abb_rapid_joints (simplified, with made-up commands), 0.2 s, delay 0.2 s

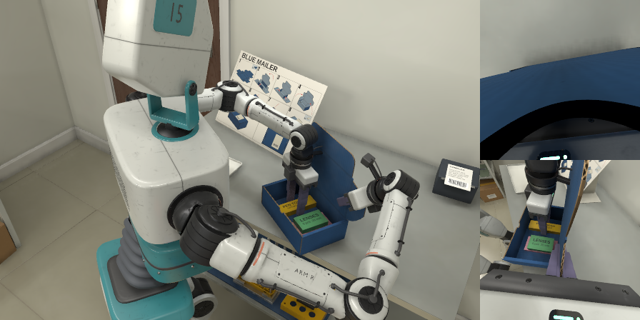R joints 62 40 -55 90 99 -77 -50, 512 -82 127, 1 67 -74, 100 1 2, 2. L joints 77 21 -87 94 78 -89 72, 445 53 22, -1 0 -100, -2 -100 0, 52. Torso joints 313. Base. Camera -132 -753 951, 34 72 -61, 91 -42 1
T_ROB_R: MoveAbsJ [61.5,39.9,-54.6,89.6,99.0,-76.7,-50.5], v10, fine, tool0;
T_ROB_R: g_MoveTo 2.5;
T_ROB_L: MoveAbsJ [76.8,20.9,-87.2,93.8,77.9,-89.0,71.7], v10, fine, tool0;
T_ROB_L: g_MoveTo 52.1;
Set_torso [313.5];
Set_base [0.0,0.0,0.0];

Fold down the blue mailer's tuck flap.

T_ROB_R: MoveAbsJ [61.5,39.8,-54.7,89.5,99.1,-76.8,-50.7], v10, fine, tool0;
T_ROB_R: g_MoveTo 0.4;
T_ROB_L: MoveAbsJ [81.8,22.8,-83.4,97.1,83.2,-93.0,72.6], v300, fine, tool0;
T_ROB_L: g_MoveTo 12.1;
